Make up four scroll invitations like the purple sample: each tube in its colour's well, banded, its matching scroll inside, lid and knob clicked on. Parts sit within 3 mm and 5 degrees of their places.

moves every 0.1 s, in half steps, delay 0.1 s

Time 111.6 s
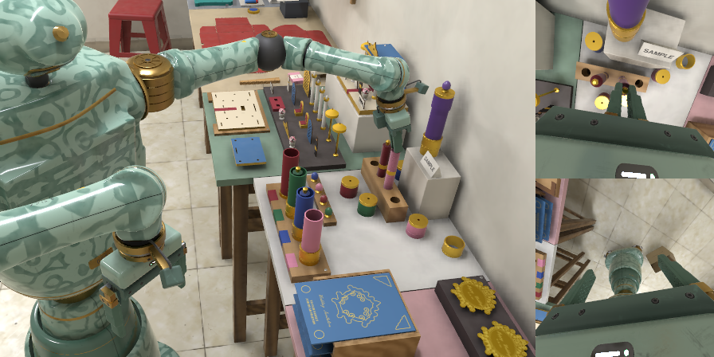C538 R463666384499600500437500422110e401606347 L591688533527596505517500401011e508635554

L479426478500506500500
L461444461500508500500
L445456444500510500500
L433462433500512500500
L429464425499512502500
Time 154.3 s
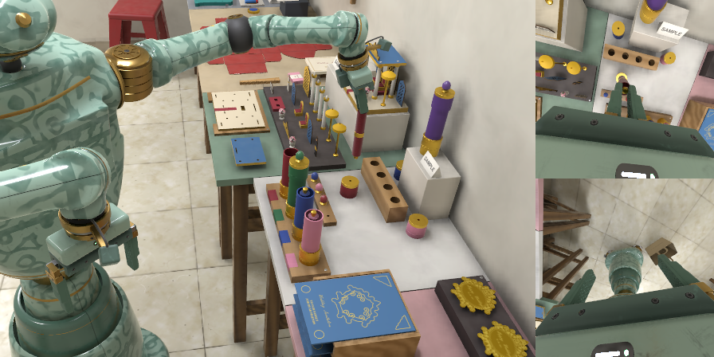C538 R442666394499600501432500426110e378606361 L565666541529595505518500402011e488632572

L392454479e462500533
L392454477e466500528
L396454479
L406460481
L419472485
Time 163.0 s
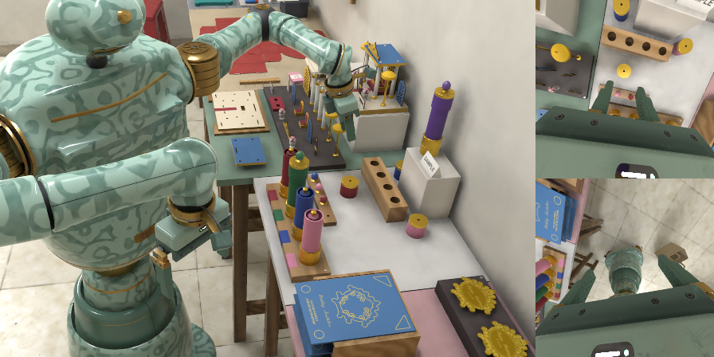C538 R479665402499600500433500426110e415607368 L561683539527596507521501402044e505634595

L542474466501478498506
L553506456503474497500
L560534452503470497506
L563554451503466495500
L565564449502464494500
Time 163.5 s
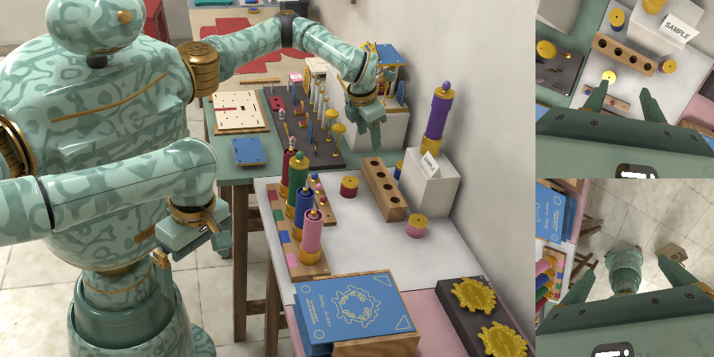C538 R479666402499600500433500426110e415607368 L574683529526595515542502409056e520633584

L566568447502462492500
L568570446502462492500
L568570446502462492500e556522405
L566568447502462494503
L566564447502462492500
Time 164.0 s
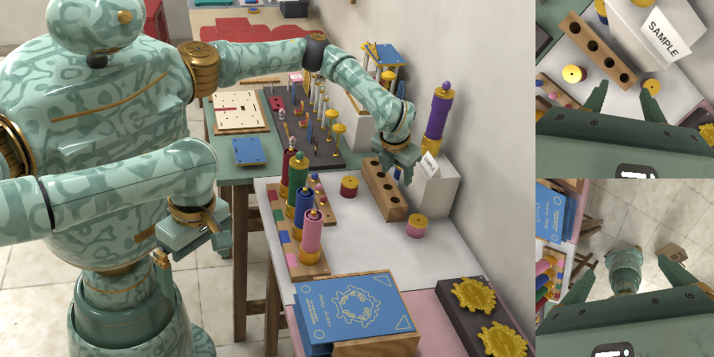C538 R479665402500600500433500426110e415607369 L592701516523594526571502429056e537639563

L561566450504466493500
L550560460503472495500
L534548472502480494500
L518532488499490496500
L507516498
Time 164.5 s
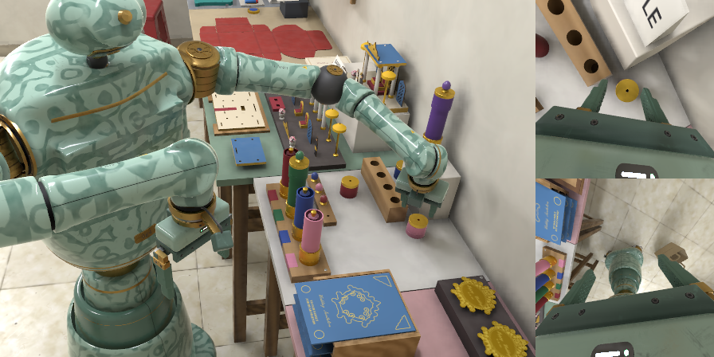C538 R479666402499600500433500426110e415607369 L604716505519592534586501450059e544647536

hold
L499500502501500498500
hold
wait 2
L500500500
hold
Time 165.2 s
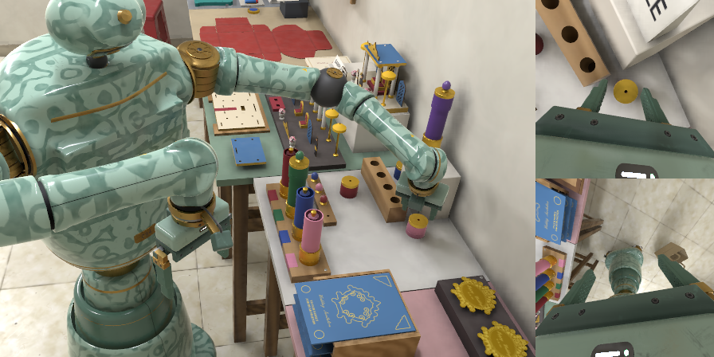C538 R479666402499600500433500426110e415607368 L605718505520592534587500450059e544648535

L503510497
L505522495
L503534495
L501538498
L500536500
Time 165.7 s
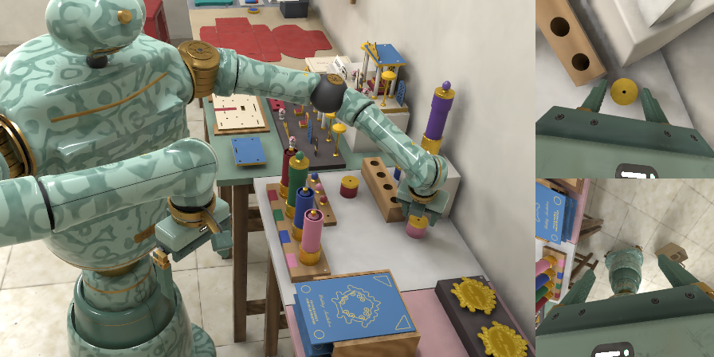C538 R479666402499600500433500426110e415607368 L606723504520592534587500450059e544651532

L500528500498500499500
L499518502
L498508499
L498504499
hold
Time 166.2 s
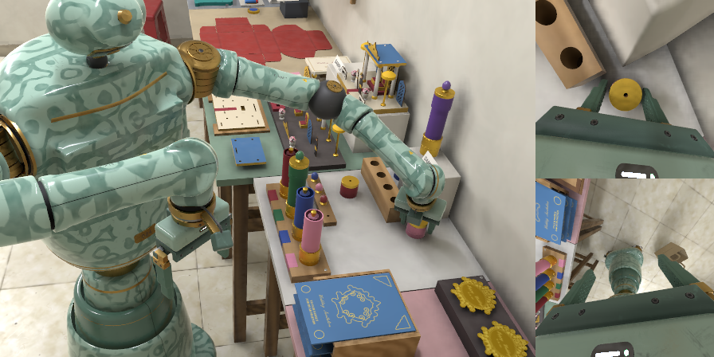C538 R479666402499600500433500426110e415607368 L606729504520592533587500450059e543654530

hold
L499498502500500500478
hold
hold
hold
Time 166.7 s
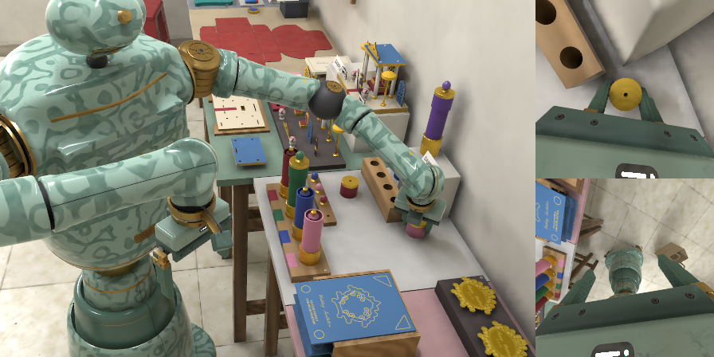C538 R479666402499600500433500426110e415607368 L606729504520592534587500450046e543654530

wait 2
L498476499499504502500
L493452496499508502500
L473440486497518503500
L450440478496526507500
L429440471495530509500
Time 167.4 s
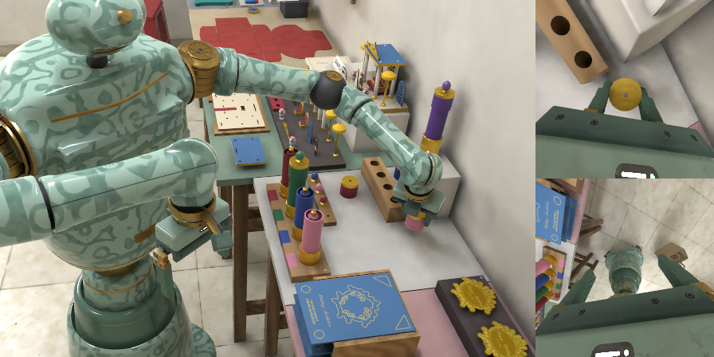C538 R479666402499600501433500426110e415607368 L602720502521593530582500442046e544650535

L418440466495532509500e498464545
L413442462497536510500
L413444462497536512500
L413444462495534511500
L412442464495534511500
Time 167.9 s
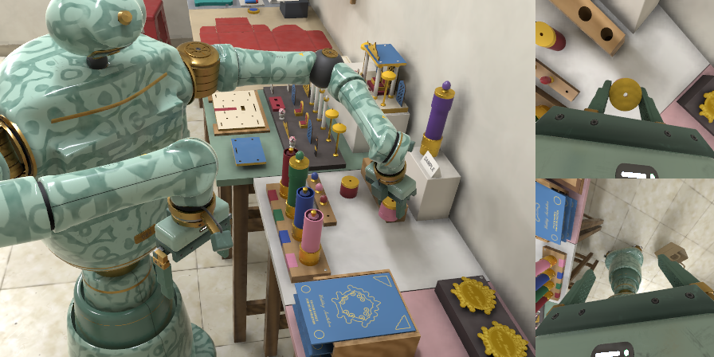C538 R479666402499600501433500426110e415607368 L581705493522596520560503420046e542642547

L412442464495536511500
L411442462497536512500
L411444462497534512500
L411444462495534509500
L411444462495536509500
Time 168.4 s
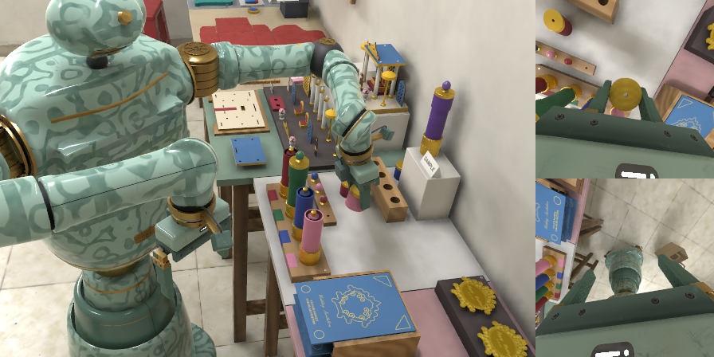C538 R479666402499600501433500426110e415607368 L558690483519598509532503405046e542637550

L413444462495534511500
L424452467497530510500
L437466473498524508500
L452492479498520506500
L467516485497514505500
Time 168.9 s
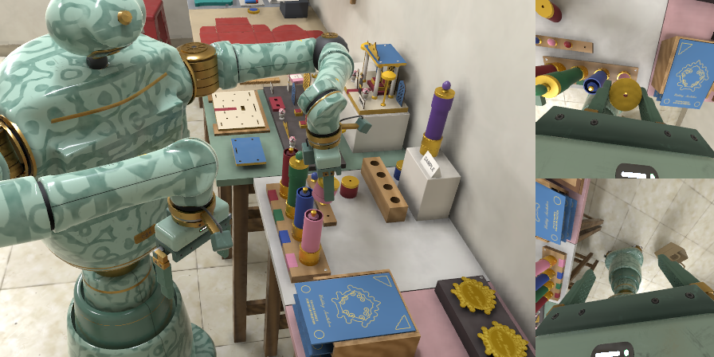C538 R479666402499600500433500426110e415607368 L539679475514599502505501400046e543632545

L483522493497508503500
L494516498
hold
hold
hold
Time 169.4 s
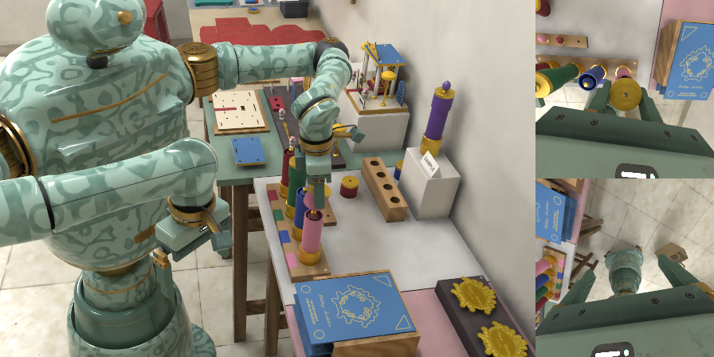C538 R479666402499600500433500426110e415607368 L536683473512599500500500400046e544634544

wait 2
L507520498502500501500
L514538495504500501500
L509538496
L502522499
L492508500
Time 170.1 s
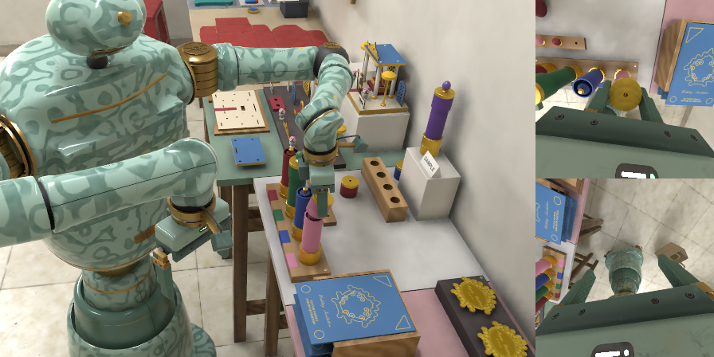C538 R479666402499600500433500426110e415607368 L538688473511599502500502400046e544637543

L485502502499502498500
L487502501500502485500
L492504500501500471500
L494504498500500463500
L496506499500500463500
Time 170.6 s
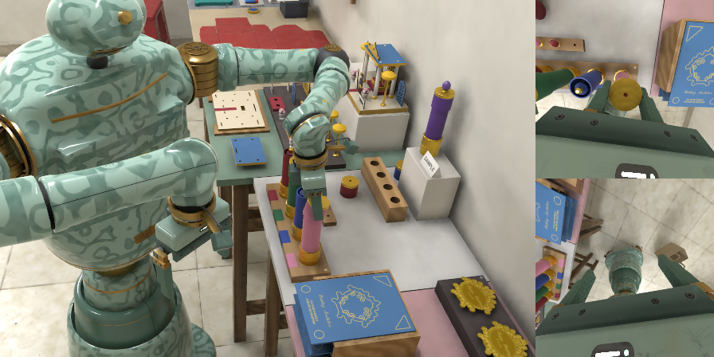C538 R479666402499600500433500426110e415607368 L536690473521598501500502400047e544637541

L498512501500500477500
L499518502
L499518502
L499516502
L499516502
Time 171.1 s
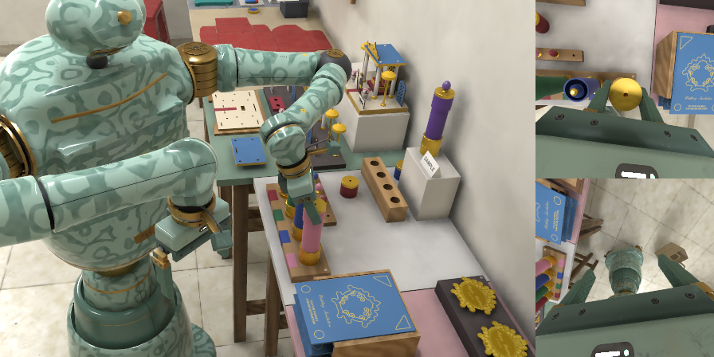C538 R479665402500600500433500426110e415607368 L536693473539592501500501400047e545638537

hold
L499508502
L499502502
L499500502
hold
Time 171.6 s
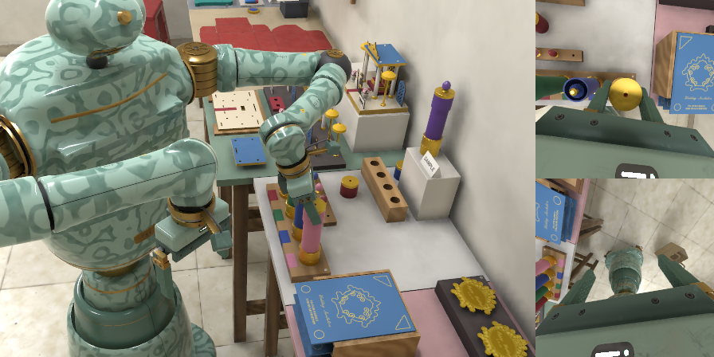C538 R479666402499600501433500426110e415607368 L536693473539592501500501400047e545638537

hold
hold
hold
L498500501502500501511
hold
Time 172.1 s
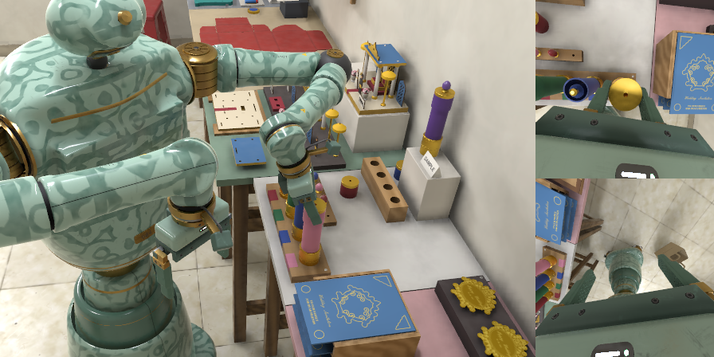C538 R479666402500600500433500426110e415607368 L536693473538592501500501400047e545638537

hold
L500482500500500500500
L500458500
L505438505499502498500
L509428513
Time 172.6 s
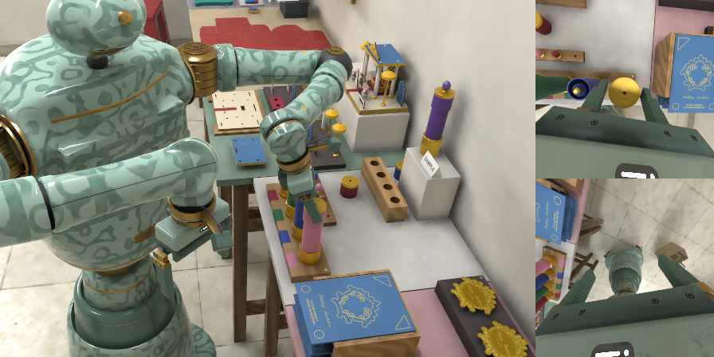C538 R479666402499600500433500426110e415607368 L536689473538592501500501400058e545636537

L522438527501504498500
L536460543501504496500
L550486561499504496500
L560504576499504496500
L569514584501504496500
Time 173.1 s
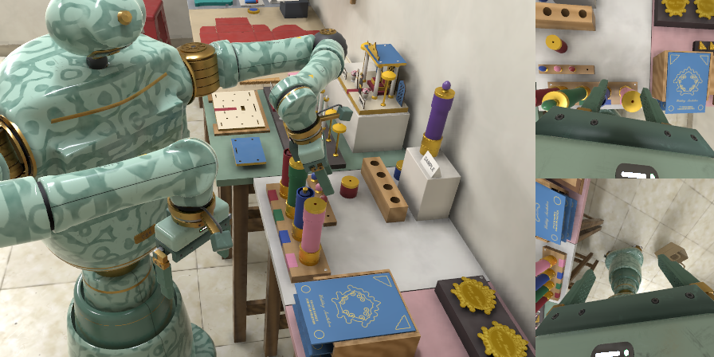C538 R479666402500600501433500426110e415607368 L543677481541591499496501400058e542631550

L571518585501504496500
L569518584499504496500
L569516584500506494500
L571514585500506494500
L569514584499506496500
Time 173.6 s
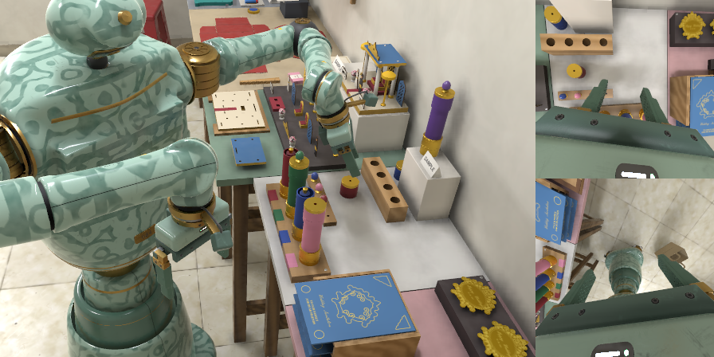C538 R479666402500600501433500426110e415607368 L561681503544590497492501400058e528635576

L570516587499506496500
L569516584500506494500
L569516584500504494500e460500533
L569516584499504496500e466506526
L569516583499506496500
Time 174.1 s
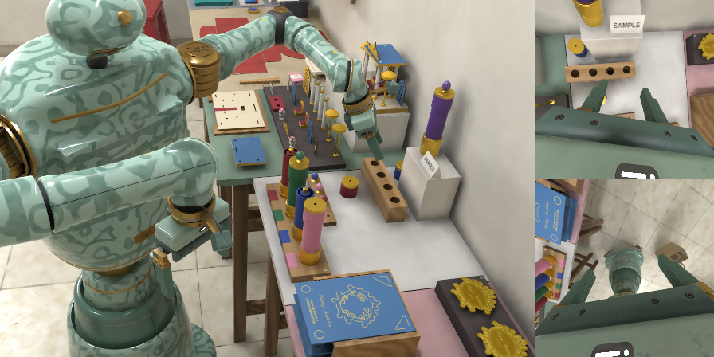C538 R479665402500600501433500426110e415607368 L580685526547588495487501401058e514633589

L569516583499506496500
L571516585499506496500
L569516584499504496500
L566516580499504496500
L561516572499504496500e512510493
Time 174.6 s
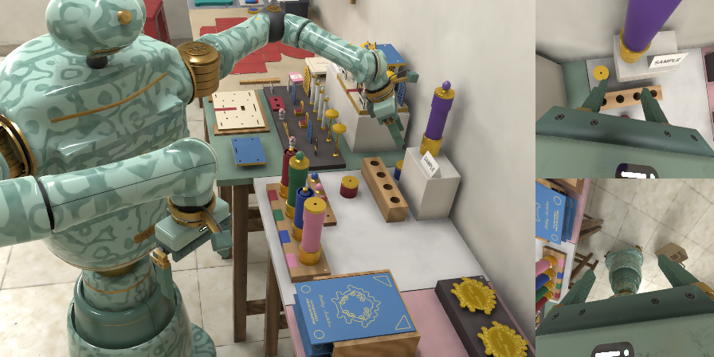C538 R479666402500600500433500426110e415607368 L598690548549586491482500402058e510634592

L549520557499504496500
L535526538499502496500
L518526519
L505518503
L501510498
